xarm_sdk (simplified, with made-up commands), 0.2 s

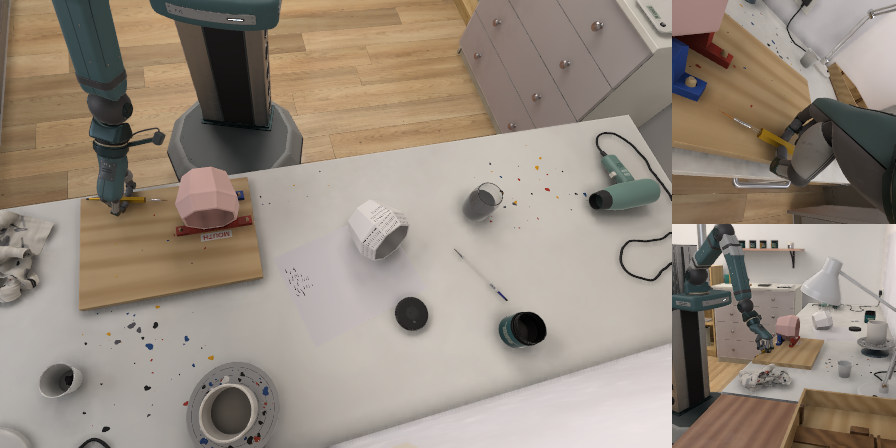R 576 -101 15, 0 -5 -100, 99 -15 0, 3, tips 17 33 106, 18 57 108, 7 44 64. Base. Camera 959 308 891, -40 9 -91, -5 99 12
arm.set_servo_cartesian([575.6, -101.1, 15.5, 179.8, 2.8, 81.3])
arm.set_gripper_position(24)
arm.move_thumb(16.8, 32.6, 105.9)
arm.move_index(18.5, 56.7, 108.2)
arm.move_middle(6.6, 43.9, 63.8)
base.move(0.0, 0.0, 0.0)

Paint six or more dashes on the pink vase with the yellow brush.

arm.set_servo_cartesian([574.1, -101.6, 25.9, 179.8, 1.4, 79.1])
arm.set_gripper_position(5)
arm.move_thumb(18.4, 34.5, 104.4)
arm.move_index(19.7, 49.9, 105.2)
arm.move_middle(6.6, 44.9, 62.2)
